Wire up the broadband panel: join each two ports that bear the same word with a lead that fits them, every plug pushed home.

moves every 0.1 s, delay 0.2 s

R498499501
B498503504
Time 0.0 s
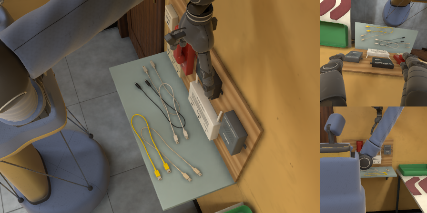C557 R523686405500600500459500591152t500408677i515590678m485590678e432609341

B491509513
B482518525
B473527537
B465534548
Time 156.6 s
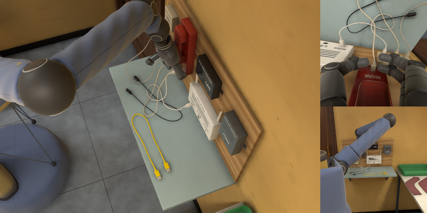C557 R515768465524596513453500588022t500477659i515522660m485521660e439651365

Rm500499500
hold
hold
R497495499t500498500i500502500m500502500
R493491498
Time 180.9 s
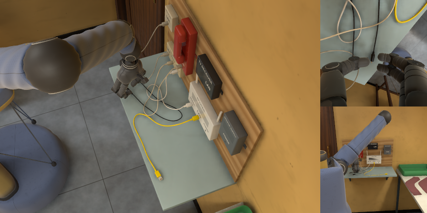C557 R469797465491599508433500426019t500478659i515520660m485520660e442646375

R499498500
R499498500
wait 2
R498503501499501499500
R498507502498502498500
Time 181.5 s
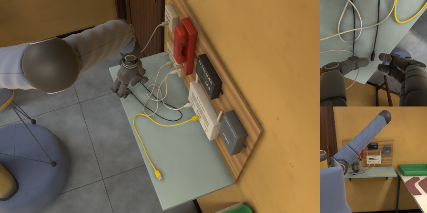C557 R469797465491599508433500426021t500477659i515521660m485521660e441645375

R498511503498503498500
R498513503
R498515501499501499500
R499514500
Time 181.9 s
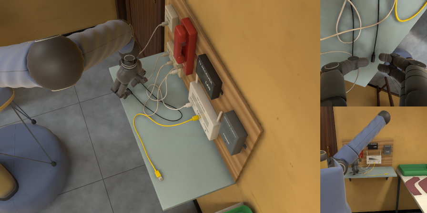C557 R469799465493600507432500427022t500477659i515521660m485521660e444646377

R499510500
R498506500
R498503500
R499502500
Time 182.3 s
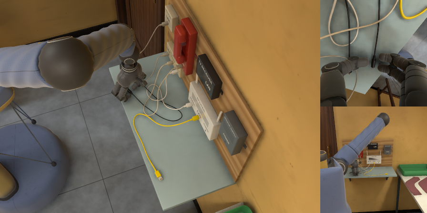C557 R469806466494600506430500428022t500477659i515521660m485521660e448650379

Ri500501502
hold
hold
Rt500505501i500497502m500495500
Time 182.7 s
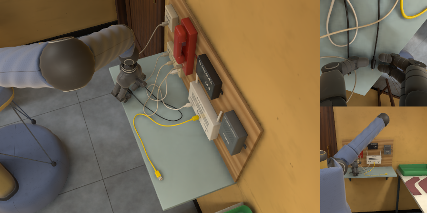C557 R469807465494600505430500428021t500477658i515521659m485521660e448650380

R500500500
Rt500504500m500495500e501502498
Rt500503500i500496501m500495500
Rt500503500i500496501m500495500
R499500500t500503500m500495500
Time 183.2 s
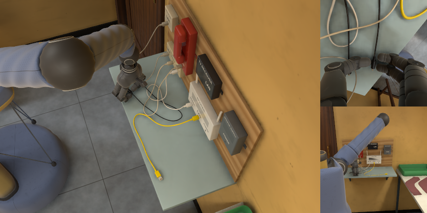C557 R469807465494600505430500428014t500482659i515519659m485518660e448650380

Rt500503500i500497501m500495500
Rt500498500i500497501m500500499
Rt500498500i500496501m500501499
Rt500501499i500501500m500498499
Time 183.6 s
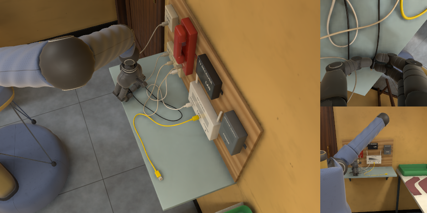C557 R469807465494600505430500428006t500485658i515514659m485512660e448650380

Rt500504499i500499500m500495499
Rt500507497i500498499m500493498
Rt500507497i500497499m500494497
R499499500i500496499m500494497
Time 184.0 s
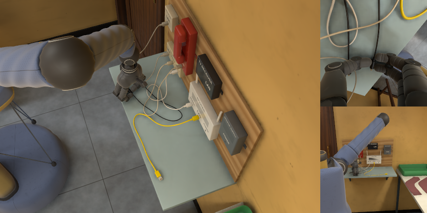C557 R469807465494600505430500428006t500484658i515513659m485512660e448650380

R499497500t500505498i500497500m500495498
R499495500t500502499i500499500m500497499
R498492500i500499500
R498490500
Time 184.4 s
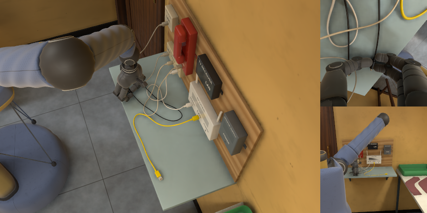C557 R469807465494600505430500428003t500485658i515513659m485511660e448650380

R498489500
R499489500
R499489500
R499490500
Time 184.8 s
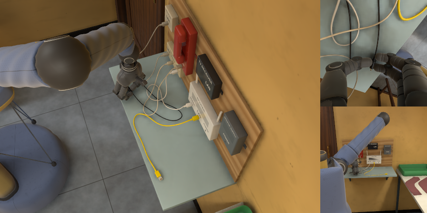C557 R469804465494600506430500428004t500485658i515513659m485511660e446648379

R499491500
R499494500
R498496500
R498497500
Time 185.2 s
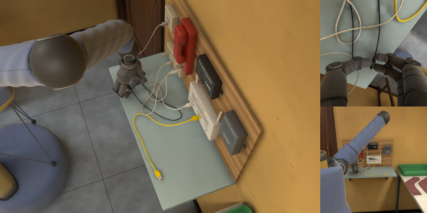C557 R469800465494600506430500428004t500485658i515513660m485511660e444646378

hold
hold
hold
R494497489500496500500e494498493
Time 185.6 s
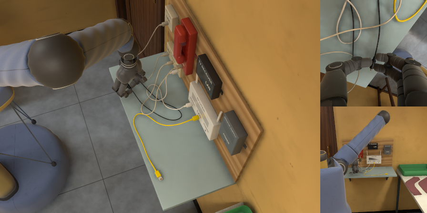C557 R469799465494600506430500428004t500485658i515513660m485511660e443645378

R488496476500492500500e485494485
R481494462500489499500e474490476
R478493452499488499500e466488471
R479492446499490500500e460486470
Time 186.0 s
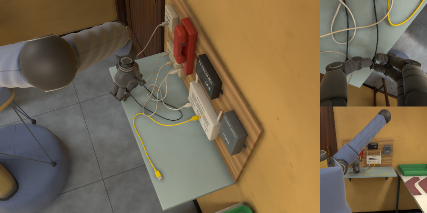C557 R466798459493600505436500423004t500485658i515513660m485511660e440644375

R484492444499494500500e458486472
R491492443499499500500e457486474
R496492442499504500500e459487478
R502492442499507500500e462489481
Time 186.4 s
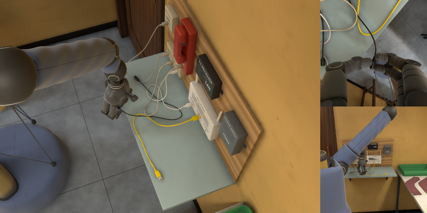C557 R459796436494600505446501416004t500485658i515513660m485511660e423638362

R508492442499509500500e467492485
R513491444499510500500
R517490445499511500500
R520489448499514500500
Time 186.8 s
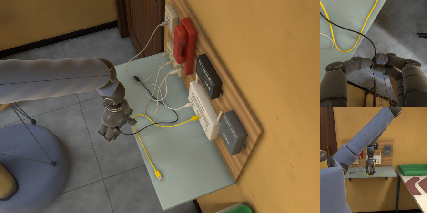C557 R461793412494600506437501422004t500485658i515513660m485511660e405633353

R523488450499516500500
R526487453499517500500
R529486454499518500500
R531485457499518500500e500517482
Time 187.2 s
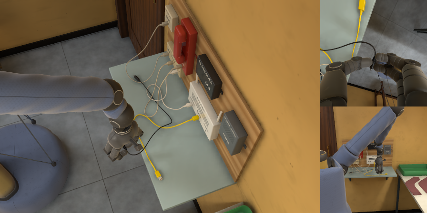C557 R470789390495600507423500437004t500485658i515513660m485511660e395631348

R533484459499517500500e503521481
R535483461499517500500e509515490
R535482465499517500500
R527484474499514500500
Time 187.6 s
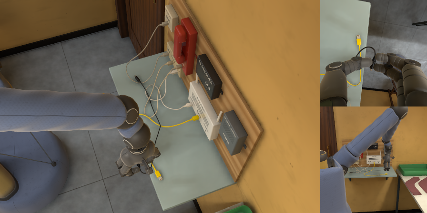C557 R482784374496600508410500456004t500485658i515513660m485511660e393636343

R518489482499509499500
R510493490499505499500
R504496495499503500500
R501498499
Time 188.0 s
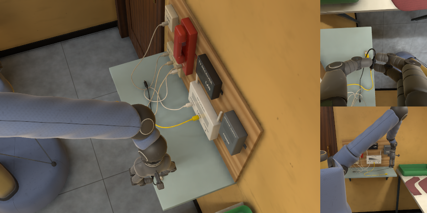C557 R494778362497600508403499474004t500485658i515513660m485511660e396638342

hold
hold
R499498501500500499500
hold
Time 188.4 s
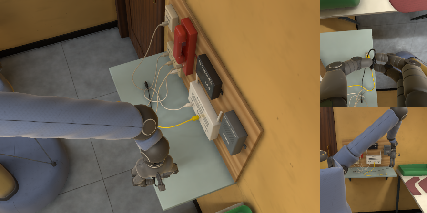C557 R496777361497600507403499477004t500485658i515513660m485511660e397638343

hold
R499499500
hold
hold
R499499501
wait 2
R500499500
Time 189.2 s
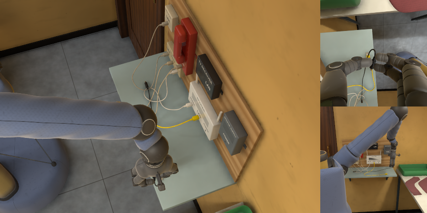C557 R496778361498600507403500477004t500485658i515513660m485511660e396638342

hold
R501498497
R503497491
R507495484500501500500
R512494478500502500500
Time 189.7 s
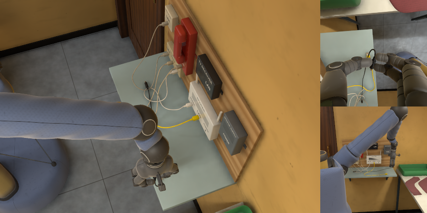C557 R496778361498600507403500477004t500485658i515513660m485511660e397638343

R514494474499502500500
R514494473499502500500
R514493473499503500500
R514493473
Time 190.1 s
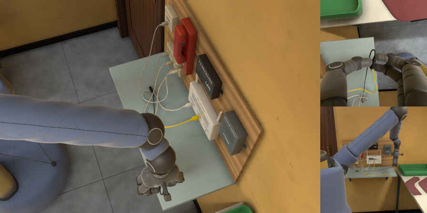C557 R501776352498600507402499479004t500485658i515513660m485511660e399638343

R512494476499502499500
R509495481
R506496487
R503497493500501500500
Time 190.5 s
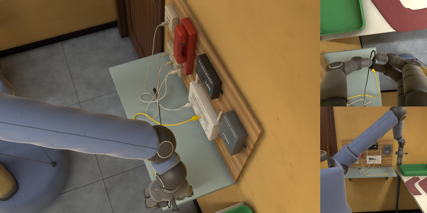C557 R507774341498600507402499482004t500485658i515513660m485511660e403639345

R501498497
hold
hold
hold
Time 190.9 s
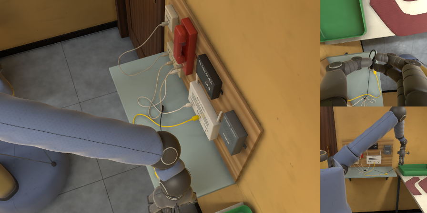C557 R509773337498600507401499483004t500485658i515513660m485511660e405640345

hold
hold
R499498501
hold
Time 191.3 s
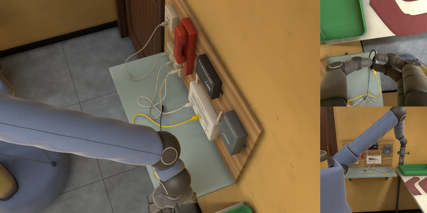C557 R509773337498600507401499483004t500485658i515513660m485511660e405640345

hold
hold
hold
hold
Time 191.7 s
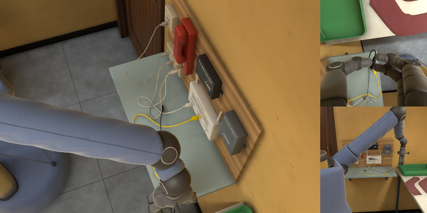C557 R509773337498600506401499483004t500485658i515513660m485511660e405640345

hold
hold
hold
hold
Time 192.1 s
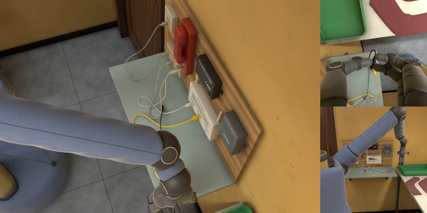C557 R509773337498600507401499483004t500485658i515513660m485511660e405640345

hold
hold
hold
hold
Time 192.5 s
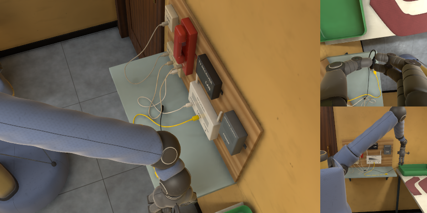C557 R509773337498600507401499483004t500485658i515513660m485511660e405640345

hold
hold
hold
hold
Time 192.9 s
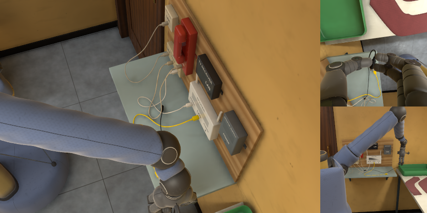C557 R509773337498600507401499483004t500485658i515513660m485511660e405640345

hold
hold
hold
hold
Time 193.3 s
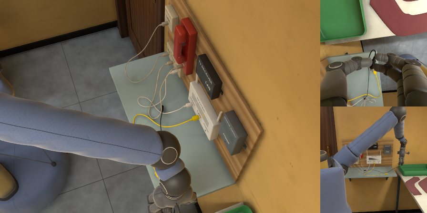C557 R509773337498600507401499483004t500485658i515513660m485511660e405640345

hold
R499487502
R500475503500502500500
R502462505500503499500
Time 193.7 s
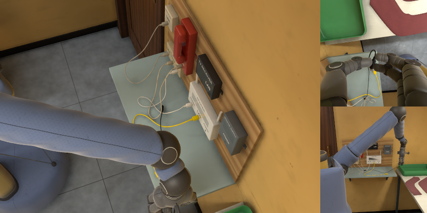C557 R509773337498600507401499483004t500485658i515513660m485511660e405640345

R503456507500503499500
R503451508500504500500
R503452509500504500500
R503452511500504500500
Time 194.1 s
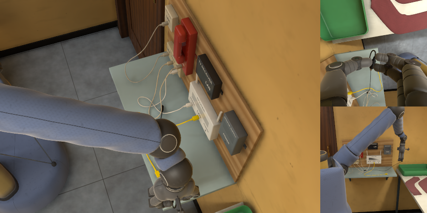C557 R510760339499600506401500487004t500485658i515513660m485511660e401634349

R503453513500504500500
R504452514500504500500e505493512
R504453514500505501500e507503501
R504453513501505501500e510503502
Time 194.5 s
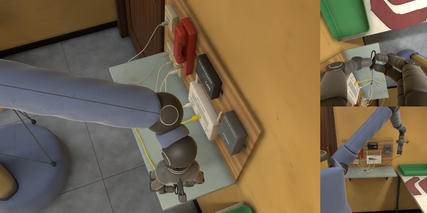C557 R512740343500600506400500493004t500485658i515513660m485511660e399626357

R504454511501505501500
R504452511500505500500
R505451511500505500500
R505451509500505500500
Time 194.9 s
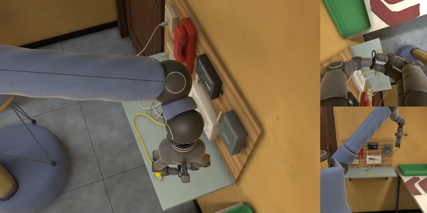C557 R514721348500600506400500500004t500485658i515513660m485511660e399623360

R506454505500505500500
R505463503500505500500
R503473502e519499521
R501484501501502500500e517503511
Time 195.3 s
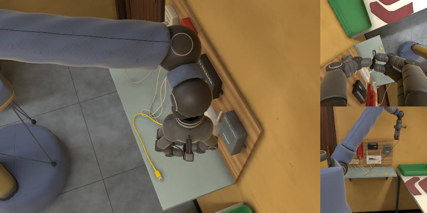C557 R517703351501600506400500506004t500485658i515513660m485511660e402616374

R500492500e513504505
R498496499e510503502
Re509504500
hold
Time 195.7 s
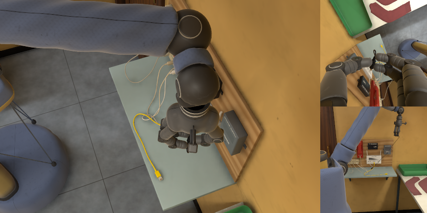C557 R519693352501600507401500511004t500485658i515513660m485511660e405614380

hold
hold
hold
hold
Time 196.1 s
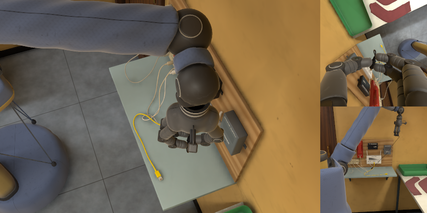C557 R519693352501600507401500511004t500485658i515513660m485511660e405615380

R497499499
hold
hold
hold
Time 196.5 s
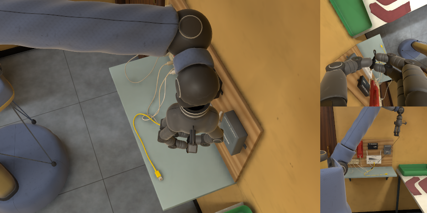C557 R518693352501600507401500511004t500485658i515513660m485511660e405615379

R500496497499501500500
R501494492499502500500
R503492488500503501500
R505491484500503500500
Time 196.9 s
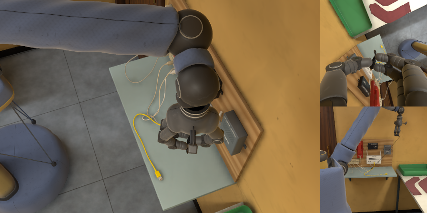C557 R519693351501600506401500512004t500485658i515513660m485511660e405615380

R506490483499503500500t500504498i500498499m500496498e523504518
R505489482499503500500e524504519
R505488483499504500500
R505490484499504500500t500505498i500497499m500495498
